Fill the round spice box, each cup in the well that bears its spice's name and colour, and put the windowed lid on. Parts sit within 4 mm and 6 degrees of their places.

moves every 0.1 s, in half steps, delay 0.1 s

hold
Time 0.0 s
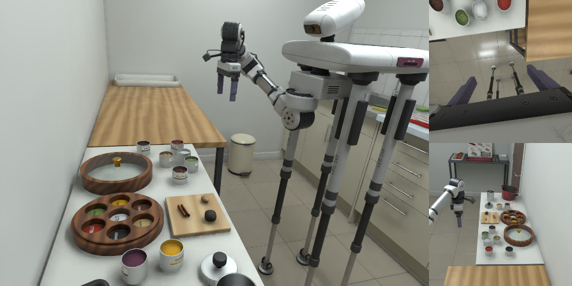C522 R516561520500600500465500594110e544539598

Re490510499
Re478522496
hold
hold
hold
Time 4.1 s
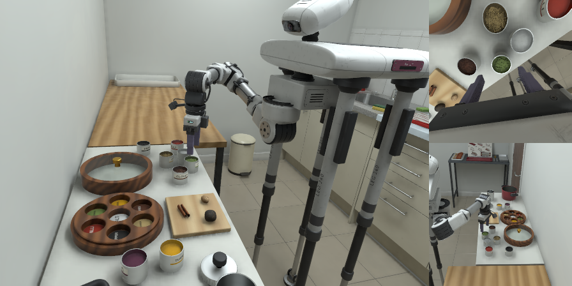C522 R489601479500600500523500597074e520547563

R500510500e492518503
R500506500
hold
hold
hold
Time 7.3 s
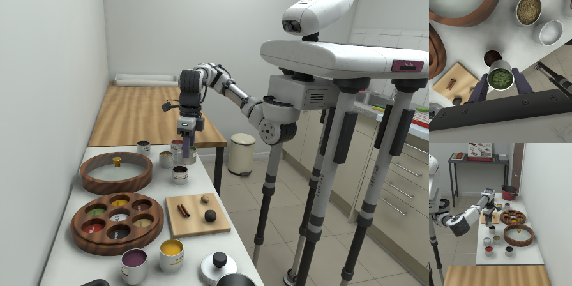C522 R484597460500600500520500598051e503547550

R431498423
R431498423500502502500
R431500423
R431500423500502502500
R431498423500502502500
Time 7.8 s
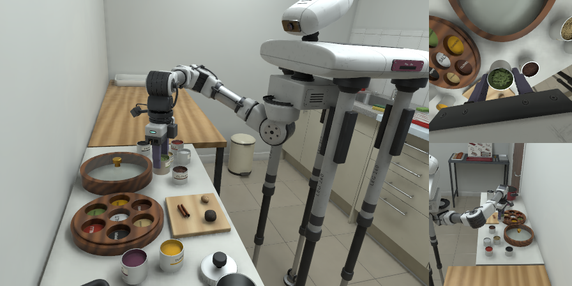C522 R465596439500600500521500598051e487547528

R429498422
R429500424498502502500
R431500425500504500500
R431502425
R435504427500502502500
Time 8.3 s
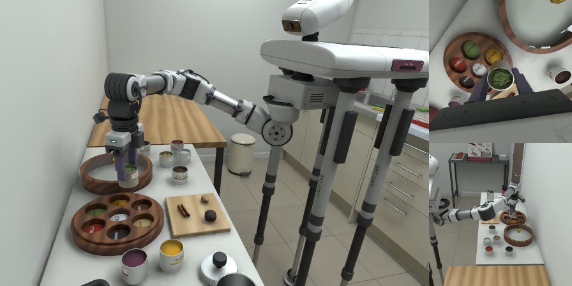C522 R446595418501600500524499597051e479549503

R444506438
R453508451500502502500
R467512467
R480514482
R491508493
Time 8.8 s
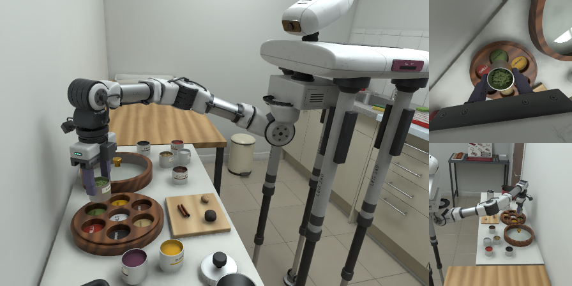C522 R433597404500600500525500597051e477553482

hold
R500502500
hold
R500502500
R500502500
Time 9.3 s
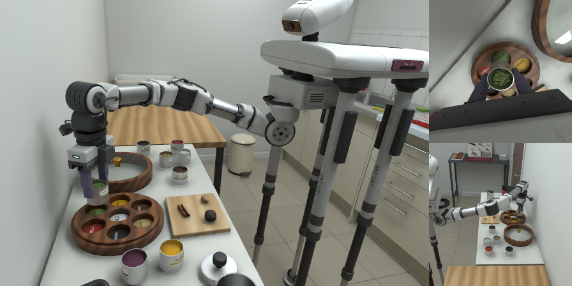C522 R433598404500600500525500597051e477554480

hold
hold
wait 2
R489496507
R480494514500502500500
R485496511
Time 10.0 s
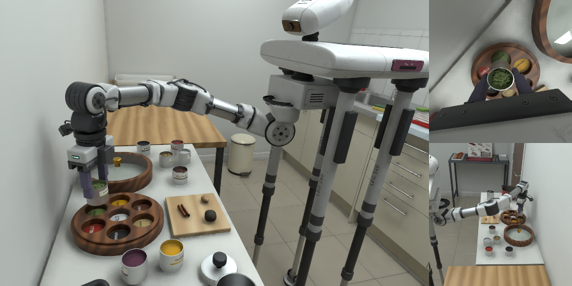C522 R432598404500600500525500597051e477554481

hold
R500502500
hold
R500502500
R500502500
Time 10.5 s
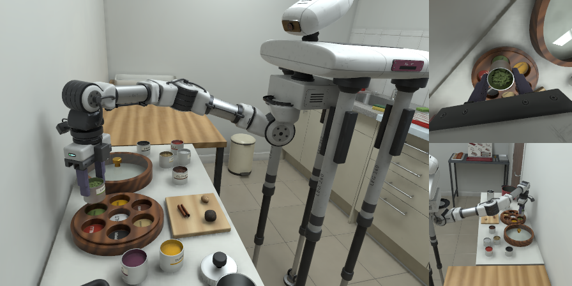C522 R430598406500600500526500597051e477554481

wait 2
R500500500
hold
R500504500
R500520500
R502538500
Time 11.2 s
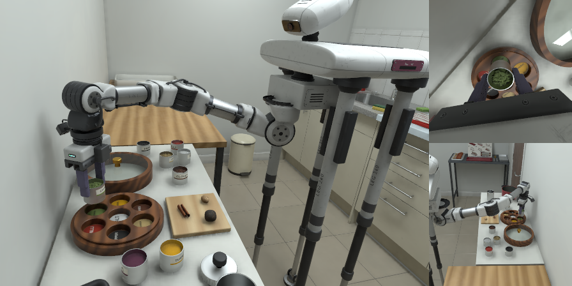C522 R430599406500600500526500597051e477554481

R502542500
R500536500
R500528498
R500522500
R500514500
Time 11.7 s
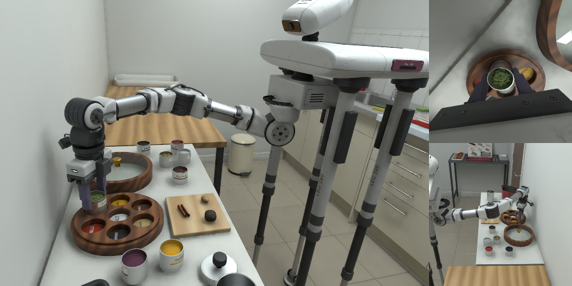C522 R430608406500600500526500597051e476559482

R500508500
hold
hold
R500502500500500500510
R500502500500500500509
hold
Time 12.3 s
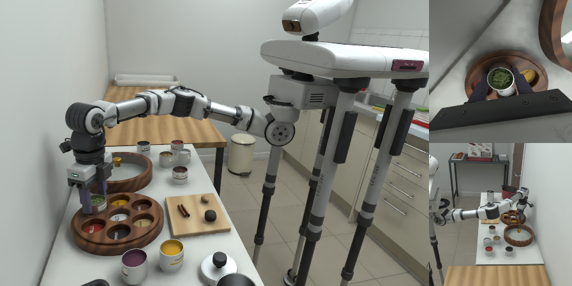C522 R430611406499600500526500597051e475560483

hold
hold
hold
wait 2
R502476500
R502448504
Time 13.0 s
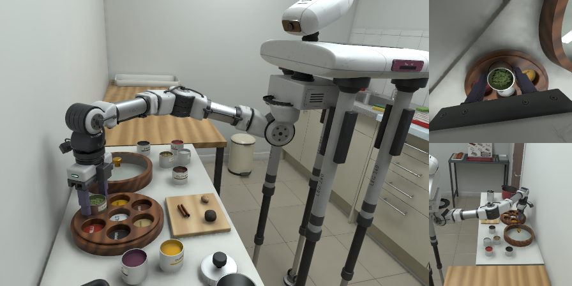C522 R430610406500600500526500597060e475560483

R504424517
R510418535498500498514
R522438563
R530468585500500500500
R534492598
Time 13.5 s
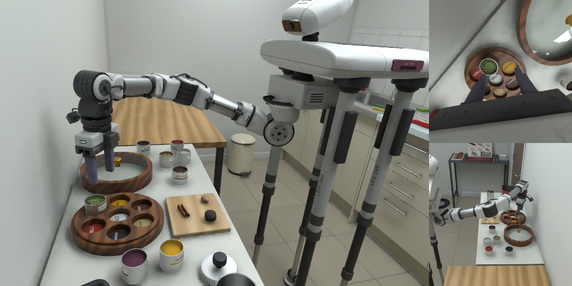C522 R434593416500600499526501597060e477551490

R536504600
R538510600e527492607
R538510600e533494606
R538510602e538500602
R536510602e544504599
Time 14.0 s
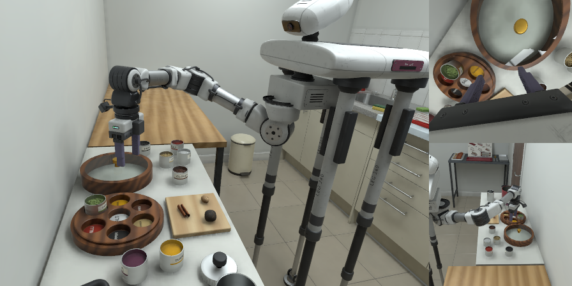C522 R444594443500600500526500597074e483548520

R536510600e549506593
R538510600
R538510602500500500500
R536510602
R536510600
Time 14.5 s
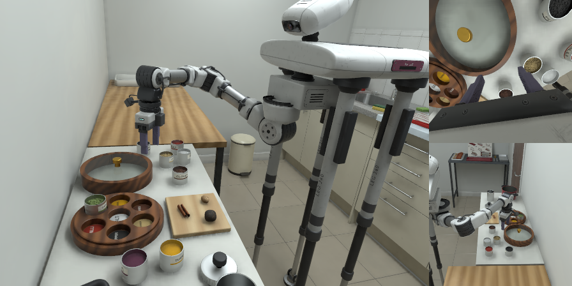C522 R455597471499600500526500597074e498550545

R536510600
R536510600
R536510600
R536512598
R535514594
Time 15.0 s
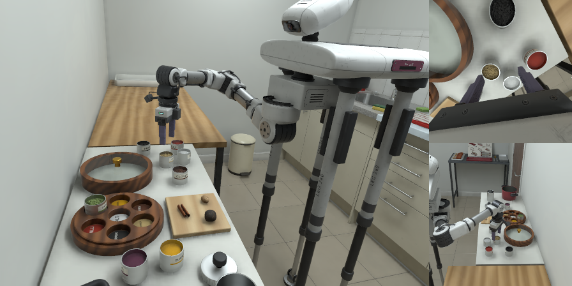C522 R465600498500600500526500597074e519556566

R530516581
R524518565
R516520544e541510516
R508520525
R503512510500500500500
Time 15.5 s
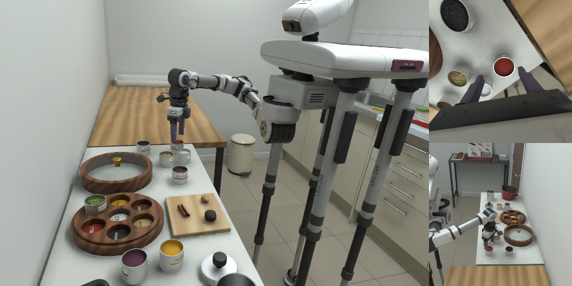C522 R472605516500600500526500597074e537562575

R500506502
hold
hold
hold
R498522504
R493540509500500500490
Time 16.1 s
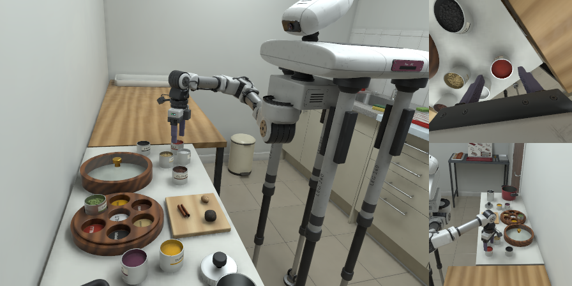C522 R472606517500600500526500597074e538563576

R493540507
R498526502
R502512500
R500504500
hold
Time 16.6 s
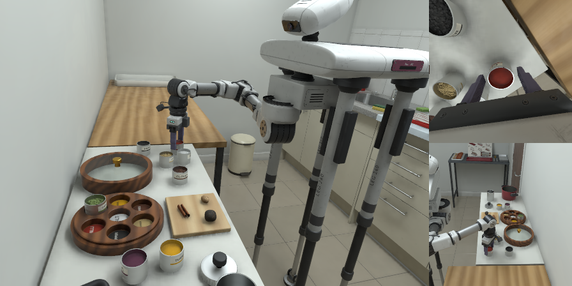C522 R471614518500600500526500597064e538567577

R500500500500500500480
hold
hold
hold
hold
R500500500500500500504
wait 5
R498476498
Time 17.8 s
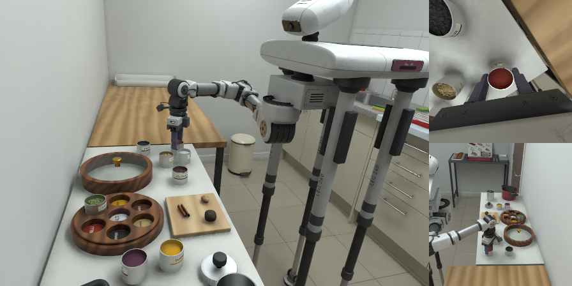C522 R471614518500600500526500597051e538567577

R497448492
R492428475
R489422455
R481436430
R475456413
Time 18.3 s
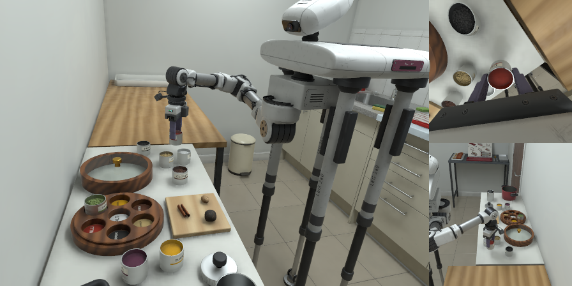C522 R469600512500600500526500597051e533559573

R472478401
R472492397500500500500
R472498397
R472500397
R472500397e431478429
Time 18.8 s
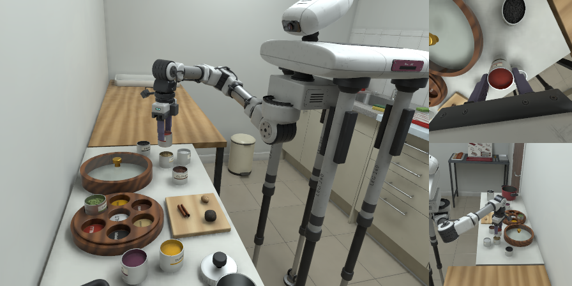C522 R462594486500600500526500597051e511551559

R472500397
R472500399
R472500399
R472500397500500500500
R472500397
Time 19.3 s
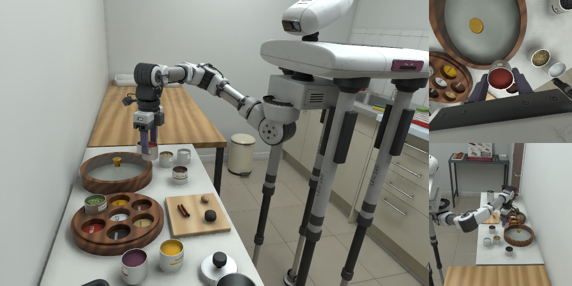C522 R454594458500600500526500597051e493547537

R472500397
R472500399
R470500398
R470500396
R472500397
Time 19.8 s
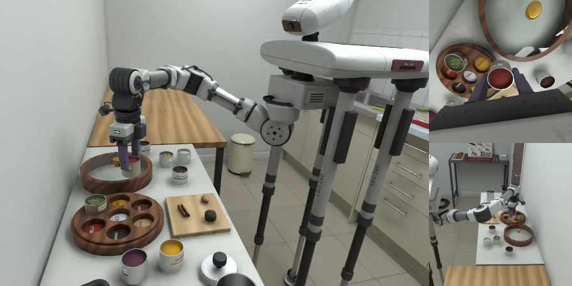C522 R446594429500600500526500597051e481547511

R472502399
R470504400
R472504403500500500500
R476508415
R479510432
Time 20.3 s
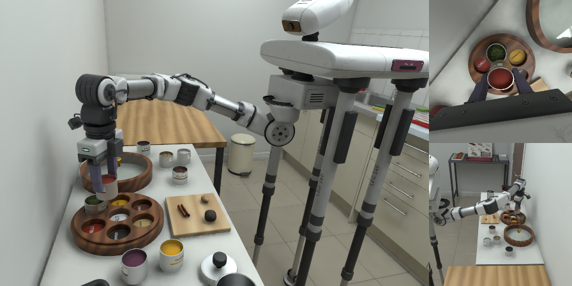C522 R438594402501600500526500597051e478550480

R485512454
R490514475
R495512491
R498506498
hold
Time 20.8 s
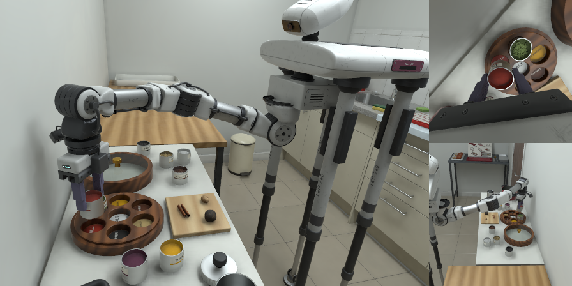C522 R434597390500600500526500597051e480554466

hold
hold
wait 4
R502520500
R502542500
R500548500
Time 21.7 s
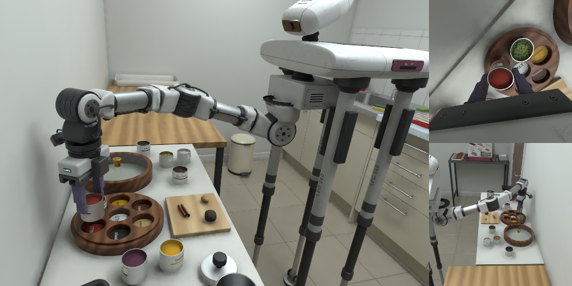C522 R434600390500600500526500597051e480555466

R500540500
R500530500
R500522500
R500516500
R500508500500500500510
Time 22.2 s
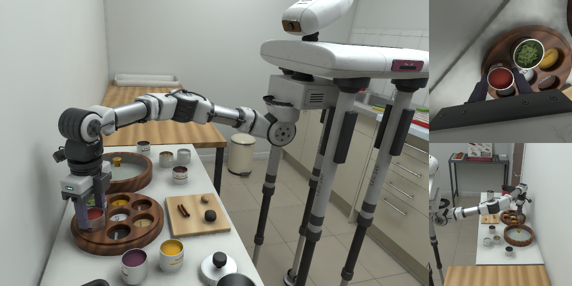C522 R434609390500600500526500597051e478559468

R500502500500500500509
R500502500
hold
hold
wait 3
R500476500
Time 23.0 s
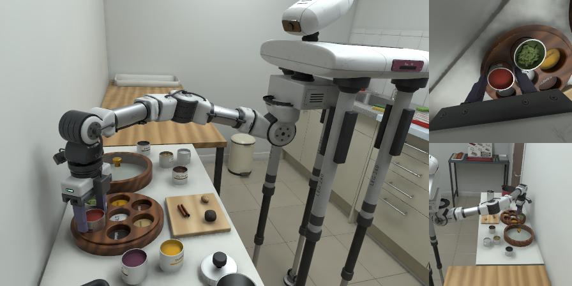C522 R434610390500600500526500597060e478560468

R502452504
R508434521
R516436544502500500514
R527456569
R535484588500500500500
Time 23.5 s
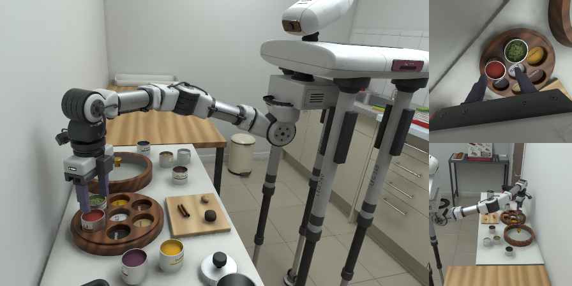C522 R436598395500600500526500597060e479553472

R538500596e500476617
R540504597
R540504597
R540504599
R538504598498500500500
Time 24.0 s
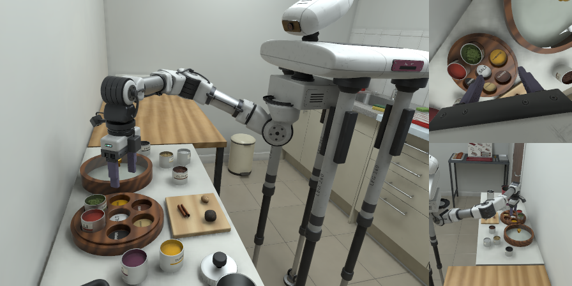C522 R447597420499600500526500597074e480547503

R538504596
R540506597
R540506597
R538506596
R538504596
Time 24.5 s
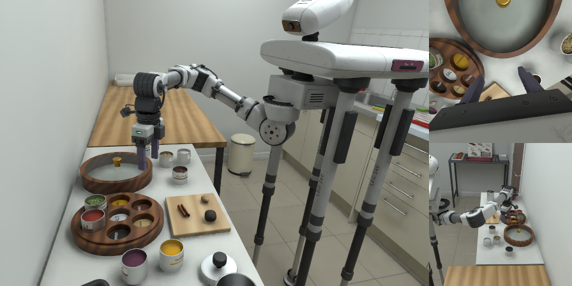C522 R458598446499600500526501597074e489547531

R538504598
R538506598
R538506596
R539506594
R539506594e583516571
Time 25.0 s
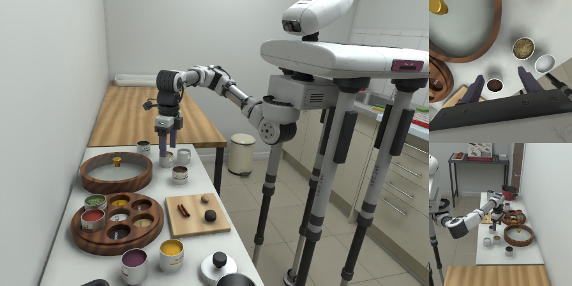C522 R469600473500600500526500597074e506550554

R537508592
R532510578
R524514561
R514518538502500500500
R506520517
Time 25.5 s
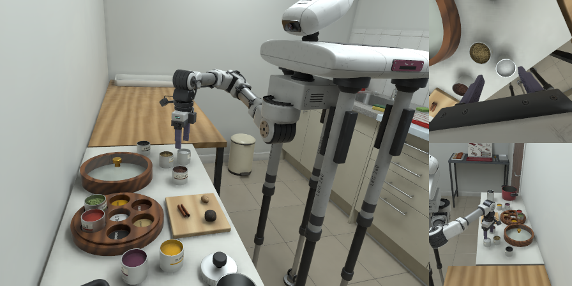C522 R478602495500600500526500597074e527556570

R502514504500500500500
R500508500
hold
hold
hold
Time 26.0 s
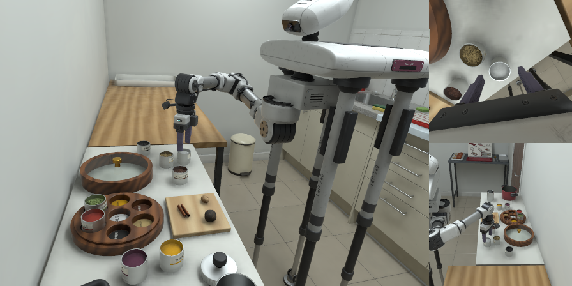C522 R479606497500600500526500597074e529558572

R500522498
R500544496500500500490
R500542496
R500526498
R500512500
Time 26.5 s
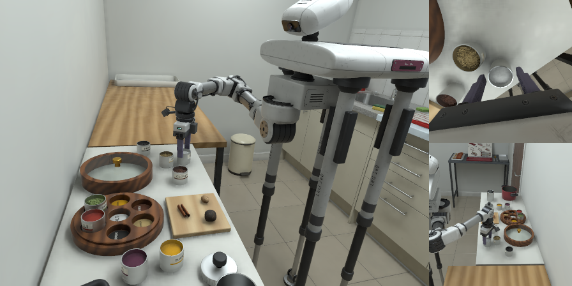C522 R479613497500600500526500597064e528561572

R500504500
hold
R500500500500500500480
hold
R500500500
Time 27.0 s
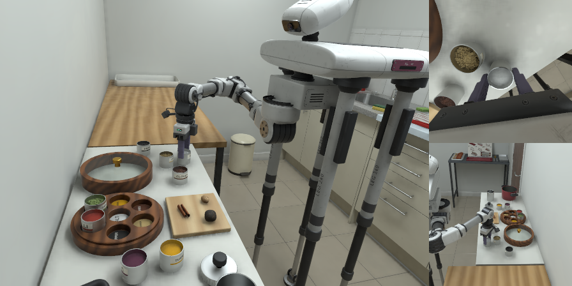C522 R479614497500600500526500597051e528562572

hold
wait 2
R500476498
R498452496
R494430483
R487420469
